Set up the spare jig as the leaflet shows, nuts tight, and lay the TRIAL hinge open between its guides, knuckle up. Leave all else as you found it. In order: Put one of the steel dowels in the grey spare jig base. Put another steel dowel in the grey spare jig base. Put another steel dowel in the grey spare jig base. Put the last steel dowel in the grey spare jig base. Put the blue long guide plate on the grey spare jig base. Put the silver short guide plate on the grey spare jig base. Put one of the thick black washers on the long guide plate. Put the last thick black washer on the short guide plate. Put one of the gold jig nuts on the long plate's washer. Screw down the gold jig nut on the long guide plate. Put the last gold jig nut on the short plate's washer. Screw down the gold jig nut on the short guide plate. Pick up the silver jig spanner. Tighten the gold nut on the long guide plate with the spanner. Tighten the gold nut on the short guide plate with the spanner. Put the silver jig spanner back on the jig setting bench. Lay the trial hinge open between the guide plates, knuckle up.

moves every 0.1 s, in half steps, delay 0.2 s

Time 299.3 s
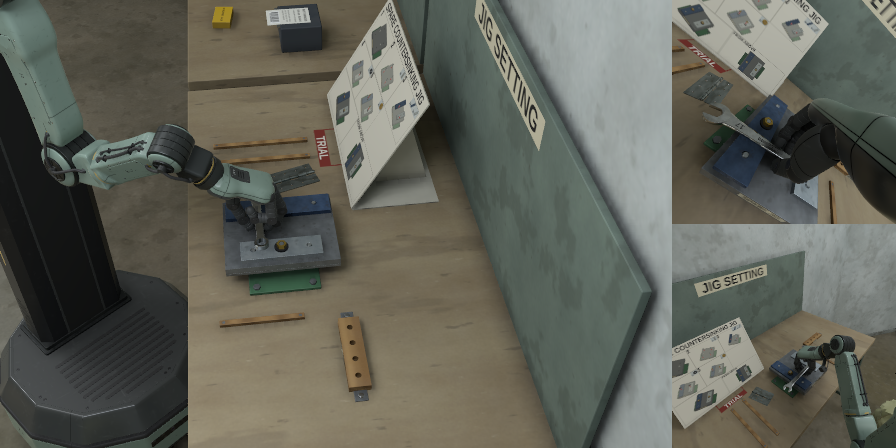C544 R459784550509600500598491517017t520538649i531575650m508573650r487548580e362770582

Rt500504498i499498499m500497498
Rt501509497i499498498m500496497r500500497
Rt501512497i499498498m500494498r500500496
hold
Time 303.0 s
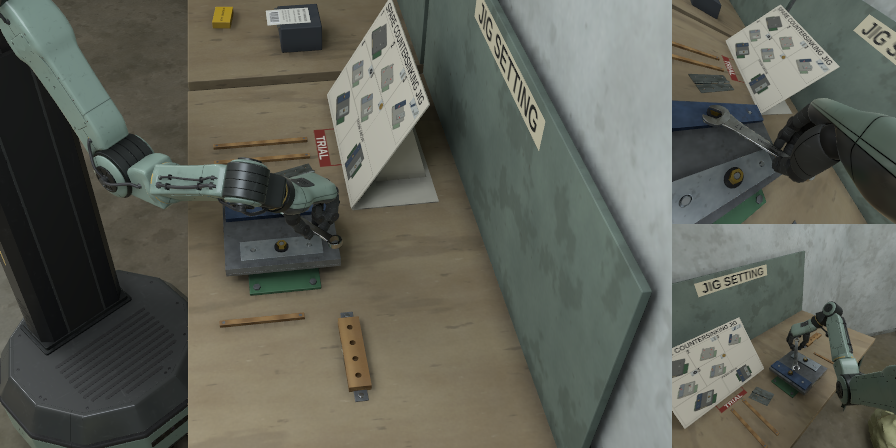C544 R489774535515599506565485574012t520540649i531571650m508571650r487551568e400751553

R540496479499472496500
R536498480497474497500
R534496482497478497500
R531496484497480497500
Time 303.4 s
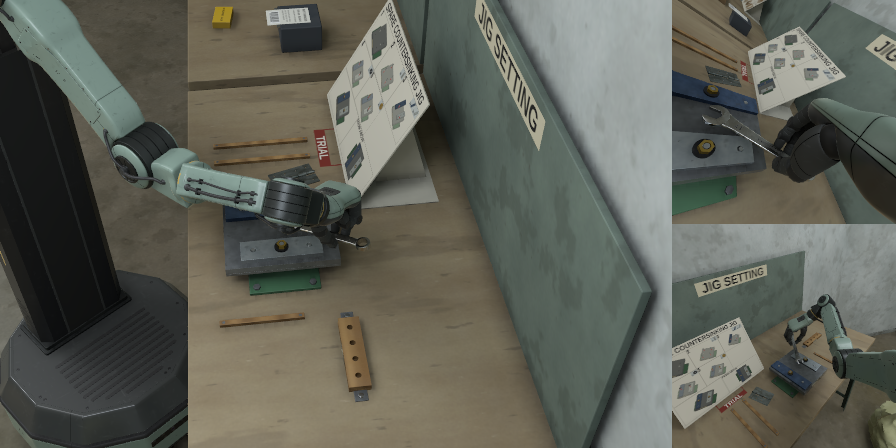C544 R501774529516598509541485590012t520540649i531571650m508571650r487551568e416733543

R527498485497482497500
R516498491499490498500
hold
R500498500499500498500
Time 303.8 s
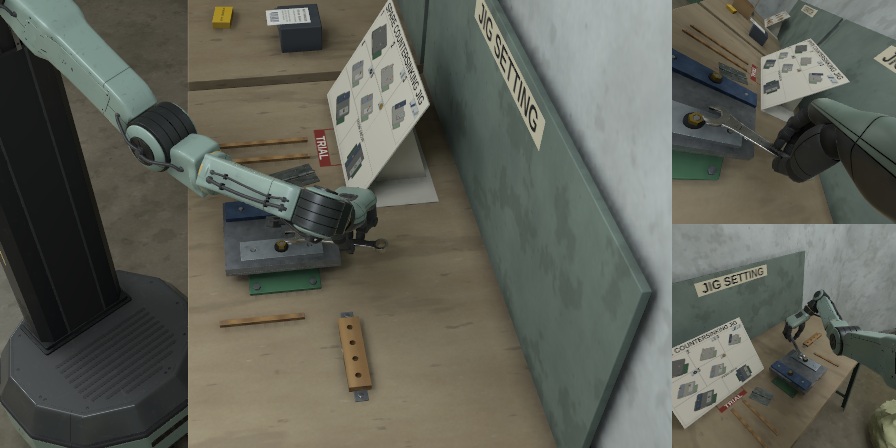C544 R507774526517598511528485595012t520540649i531571650m508571650r487551568e423721539

hold
R500498500500500500500
R500502506501492502500
R499508511500484503500
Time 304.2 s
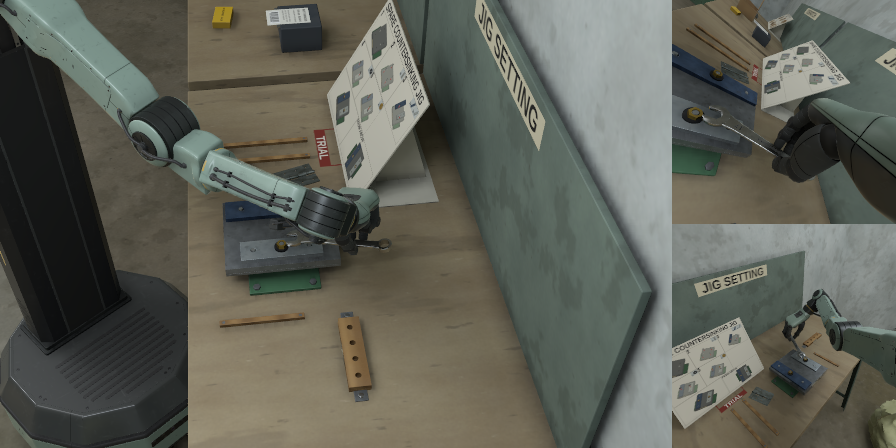C544 R507774526517598510527485595012t520540649i531571650m508571650r487551568e424719538

R499510511498486501500
R498512507498492501500
R497508503
R500502500
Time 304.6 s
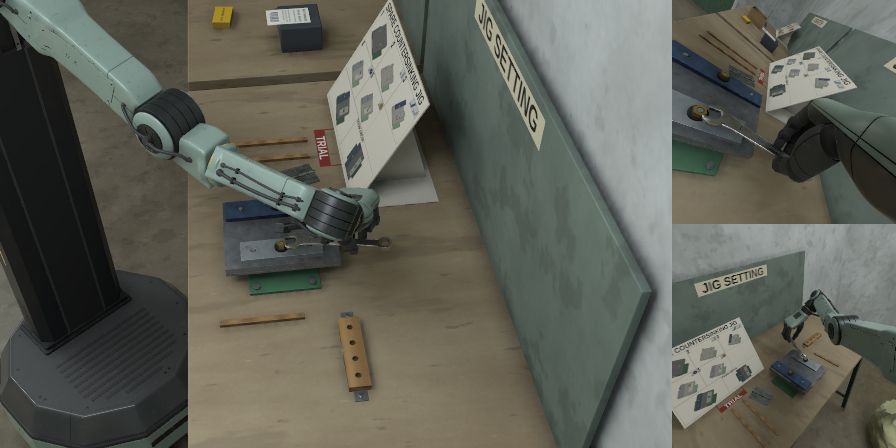C544 R507775528516598512519486597012t520540649i531571650m508571650r487551568e427715538

hold
hold
hold
R497498500500498500500
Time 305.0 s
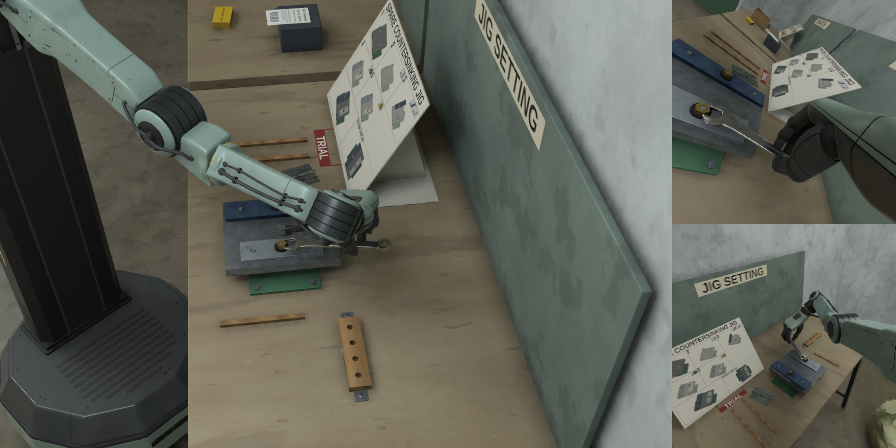C544 R507777528515598511517486597012t520540649i531571650m508571650r487551568e428713538

hold
R497498500
R496498501
R494500500
R494500500
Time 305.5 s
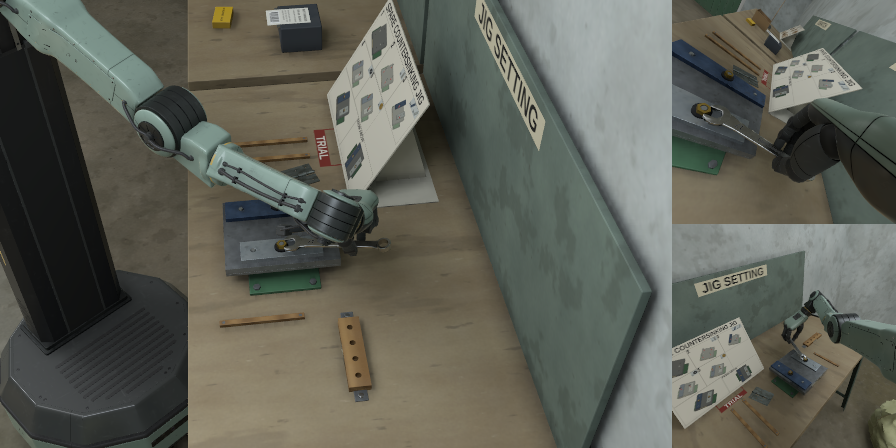C544 R507776528515598512517486598012t520540649i531572650m508570650r487551568e427714538

R494500500
R493500501
R493498501
R492498499
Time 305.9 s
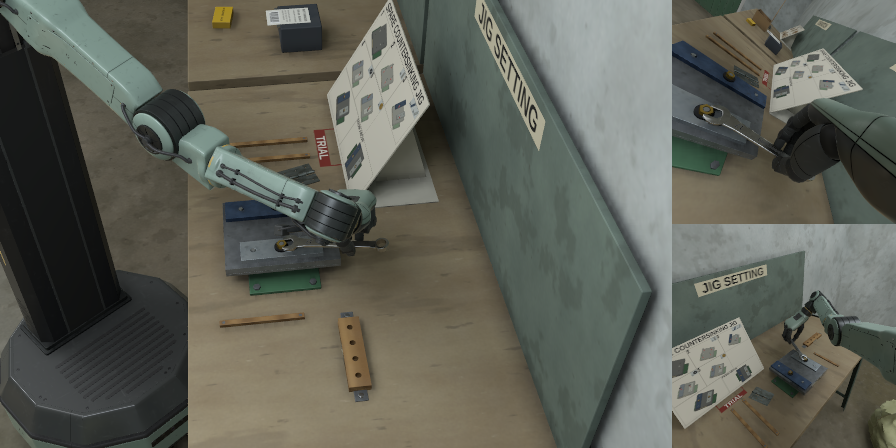C544 R506777528515598512517486598012t520540649i531572650m508570650r487551568e426717539

R492500499
R492500499
R492498499
R492498499
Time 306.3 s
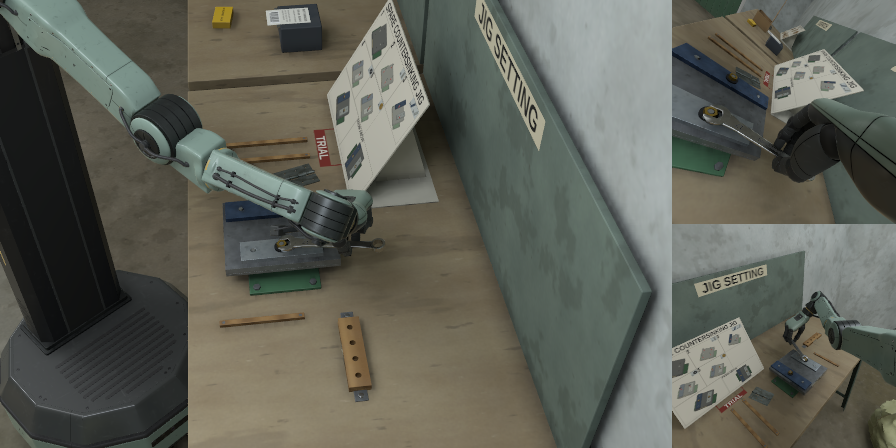C544 R504777528515598512517486598012t520540649i531572650m508570650r487551568e425719539

hold
hold
hold
R498500494500504500500t501522493i498490497m499490496r500501500
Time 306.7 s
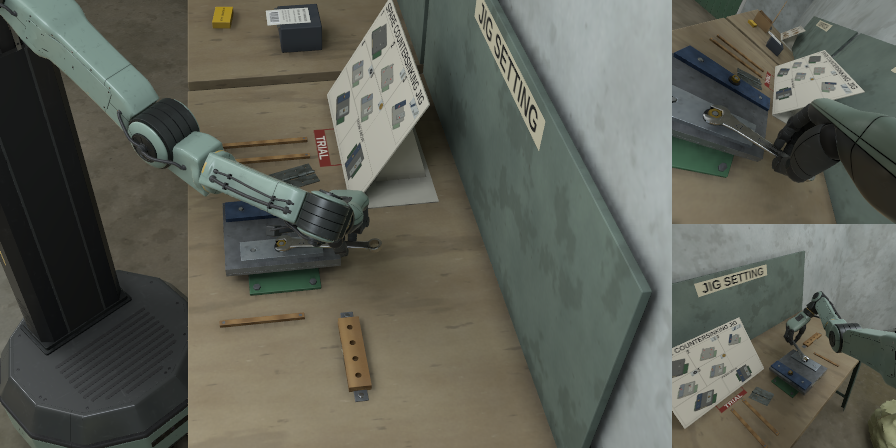C544 R503777528515598512517486598012t520540649i531572650m508570650r487551568e423721539

R495500488500512500500t501526490i498488496m499488494
R492500481503520500500t501527490m499487494
R491500474503524500500
R486502468502530499500t502526490i498487495
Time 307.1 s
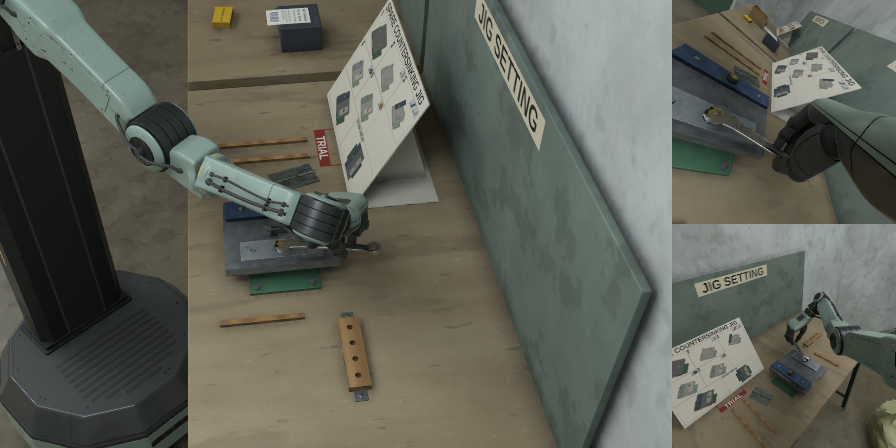C544 R502777525516598511525485596011t519541648i531572650m508571650r487552568e420724539

R483502464502534499500
R480502464502536499500
R476504465502536499500
R473504465502536499500
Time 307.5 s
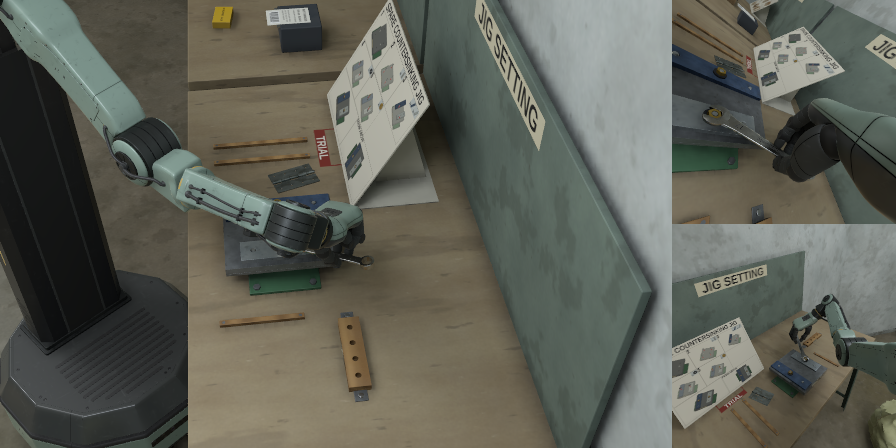C544 R499777519519598508545484588011t519542648i531572650m508571650r487552568e414731539

R472504466502536499500
R469504469502536499500
R466504471502536499500
R464504473502536499500
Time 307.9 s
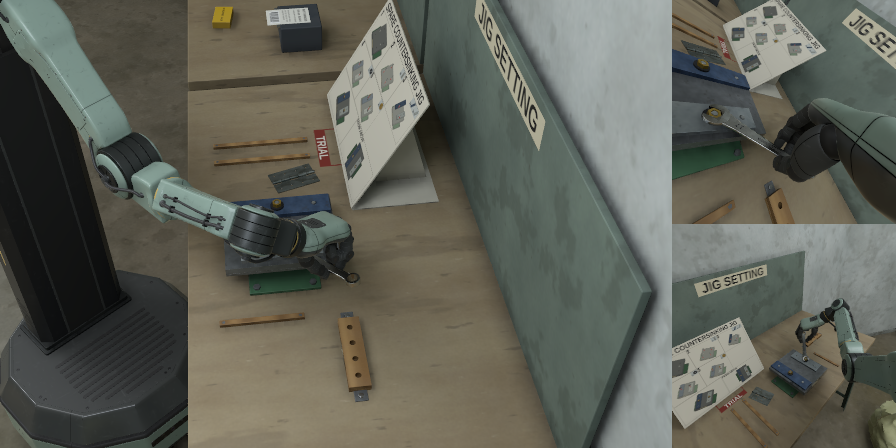C544 R494778512522598504567482572011t519542648i531572650m508572651r487552568e404741541

R461504475502536499500
R461504478502534499500t503524491i497485495m499484493
R460506481502532499500
R462506485502532499500
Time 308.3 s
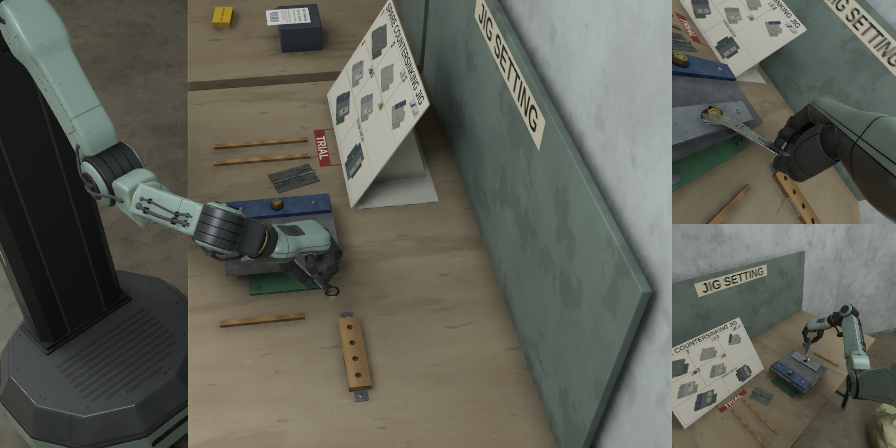C544 R487778506524597498585480548011t519543648i531573650m508573651r487552568e392752547

R461506488500530500500
R463504490500528500500t503522491m499482491
R465504493500524500500
R475506495
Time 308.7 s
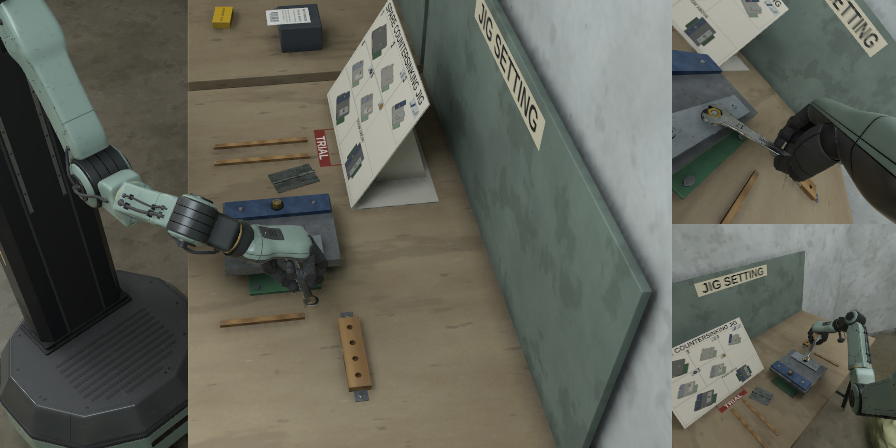C544 R481778504525597494593478530011t519544648i531574651m508574651r487552568e386757552

R487506497501504502500
Rt503521492i497483493m498481491
R492504499
hold
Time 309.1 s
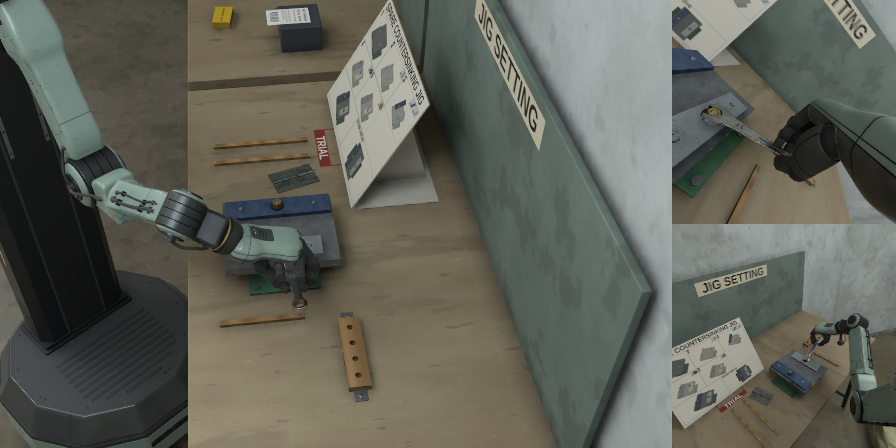C544 R479778503525597493595477522011t519544647i531574651m509574651r487552568e382760555

hold
R485504497498506501500
R477504498498512501500
R472504498500518500500
R466506497501522502500
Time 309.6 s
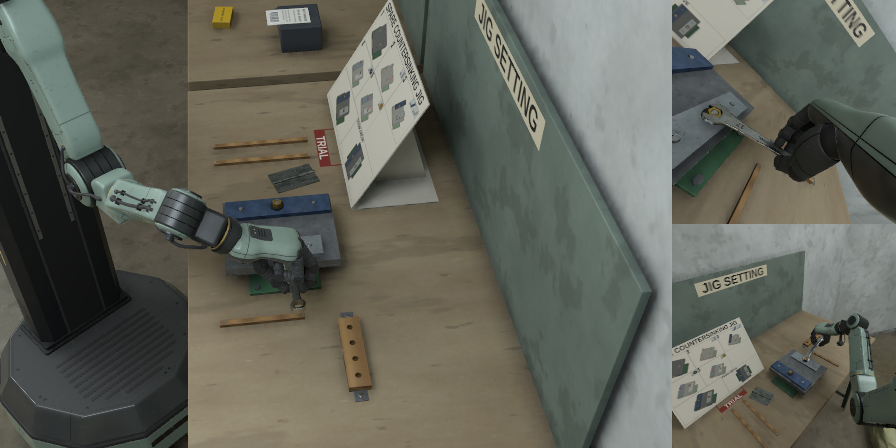C544 R477778503525596491596477518011t519544647i531574650m508574651r487552568e381761557

R463506500500524500500
R464506501500524500500t504520493i497483494m499480491
R466506503500522500500
R467506504501522502500
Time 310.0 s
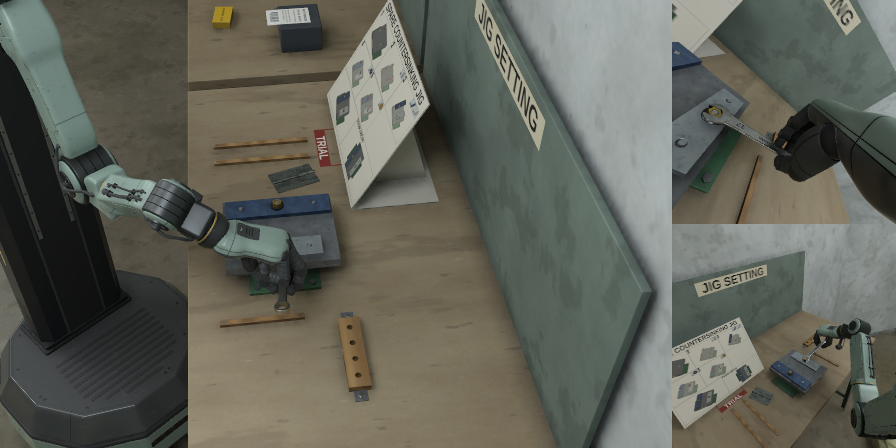C544 R472779503524596487597476503011t519544647i531574650m508574651r487552568e377763562

R467506504501520502500
R468508506500520500500
R471508506500520500500
R470508507500518503500
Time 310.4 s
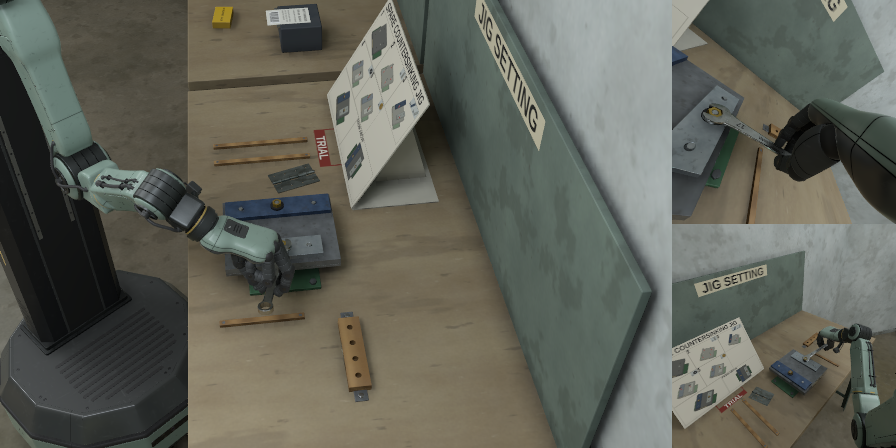C544 R467779503523596484596475488011t519545648i530574650m507575651r487552568e372766568

R471506509500516503500
R471508509501516502500
R472508510501518502500
R472508510501516502500t504522491i498484495m500482492
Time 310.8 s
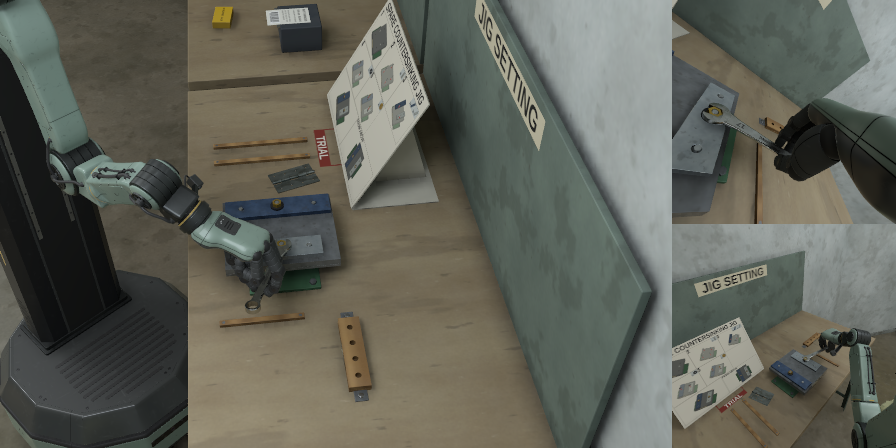C544 R464779504521596481594474475011t519545647i530575650m507575652r487552568e368768573

R474506509500514500500
R476508509500512503500
R481506508
hold
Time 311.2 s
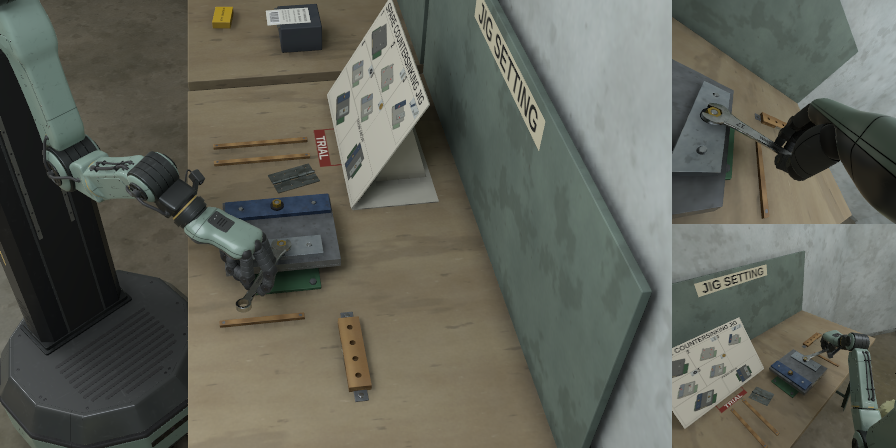C544 R460779505520596478590473464011t519547647i531576651m509577652r487552568e364769578

R487508506
hold
hold
R494508502504494505500
R502508499504488507500
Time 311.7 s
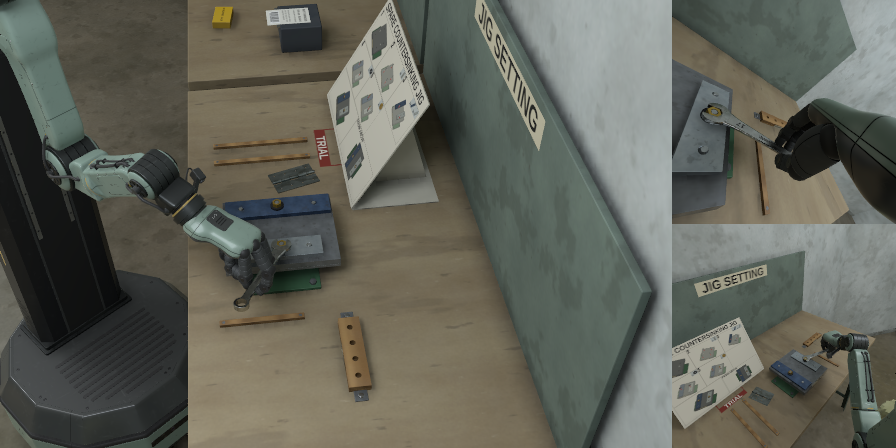C544 R460779505519596478589473464011t519547647i531577651m509578652r487552568e364769578

R509504498502484509500
R513502497502482509500
R515502496502482506500
R516502497503484503500t502523491i498486495m499485493
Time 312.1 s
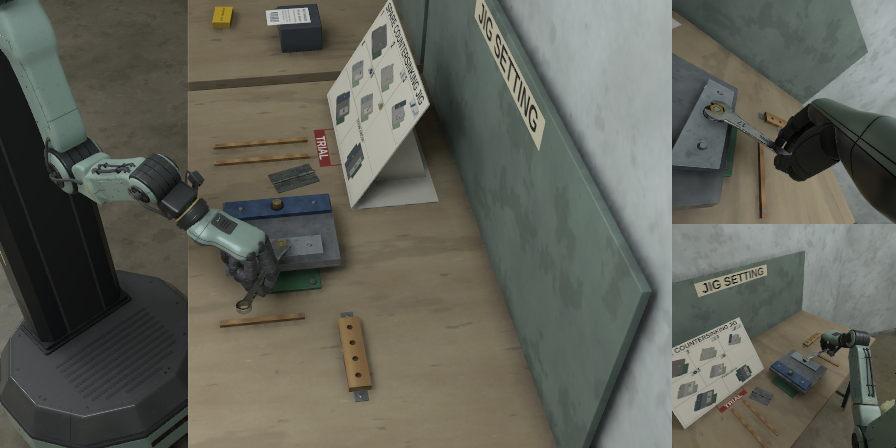C544 R462780504517597481594479474011t520544648i531574651m509574651r487552568e368768573

R512500498
R504500502
hold
Rm498487494
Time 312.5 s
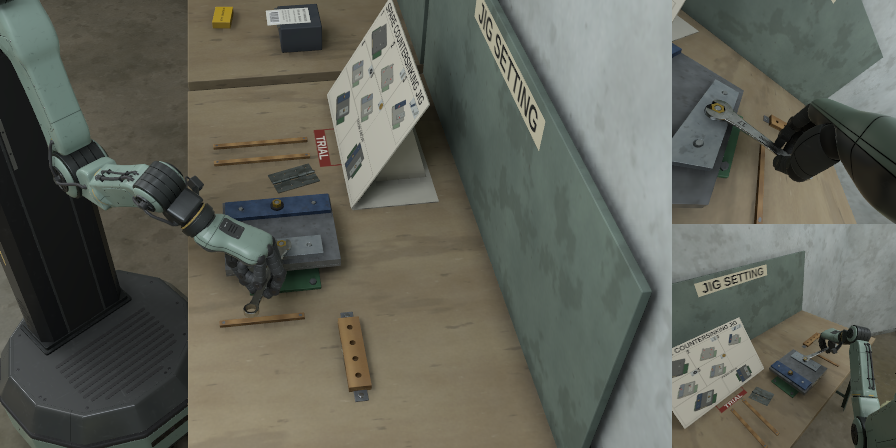C544 R464780503516597484596480480011t520543648i530574650m509573651r487552568e370767570

R501500502
R502500499t501522492i499488496m499488495
R502500496t501520492i499489496m500489495
R499498493500500506500t501520493i499489497
R499498490501502510500t501519493i498490497m499490496
